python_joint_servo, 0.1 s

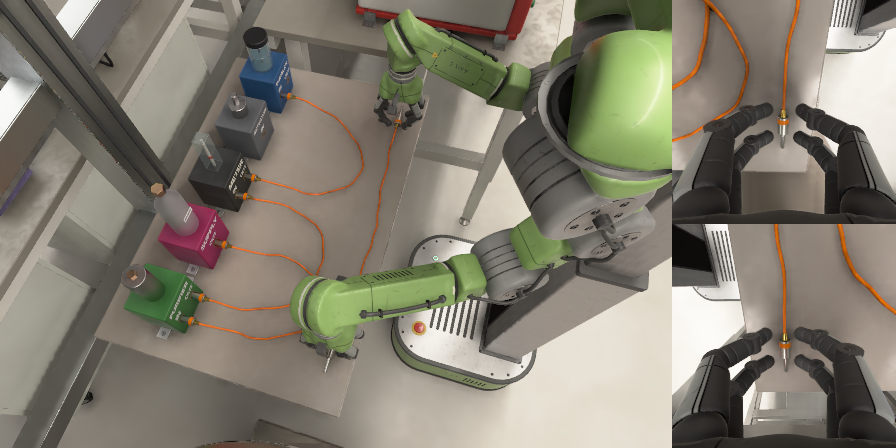R joints 0 -26 24 114 121 146 120, 335 -201 39, 0 -1 -100, 100 1 0, 24, tips 18 -20 147, 18 19 147, -18 20 146, -18 -20 147. L joints 32 -33 48 91 129 135 98, 326 352 39, 0 1 -100, -100 0 0, 24, tips 18 20 147, 18 -20 147, -18 -20 147, -18 20 147. Torso joints 786. Base. Camera 216 507 962, 18 -39 -90, -95 -30 -6
right.servo_j([0.000, -0.446, 0.414, 1.982, 2.104, 2.551, 2.103])
right.gripper.move(0.024)
right.move_thumb(0.018, -0.020, 0.147)
right.move_index(0.018, 0.019, 0.147)
right.move_middle(-0.018, 0.020, 0.146)
right.move_ring(-0.018, -0.020, 0.147)
left.servo_j([0.555, -0.580, 0.844, 1.594, 2.254, 2.358, 1.705])
left.gripper.move(0.024)
left.move_thumb(0.018, 0.020, 0.147)
left.move_index(0.018, -0.020, 0.147)
left.move_middle(-0.018, -0.020, 0.147)
left.move_ring(-0.018, 0.020, 0.147)
torso.move(0.786)
base.move(0.000, 0.000, 0.000)

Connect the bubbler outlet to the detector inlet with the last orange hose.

right.servo_j([-0.001, -0.416, 0.345, 1.978, 2.176, 2.459, 2.175])
right.gripper.move(0.023)
right.move_index(0.018, 0.020, 0.147)
left.servo_j([0.557, -0.556, 0.786, 1.588, 2.303, 2.286, 1.723])
